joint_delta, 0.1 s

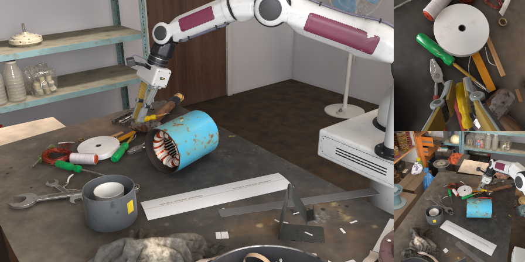R joints -35 64 47 17 50 110, 629 505 102, 14 37 -92, 98 7 17, 16. Camera -576 1066 610, 77 -50 -40, -56 -83 -4

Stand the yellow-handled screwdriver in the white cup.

R501428554589504461484
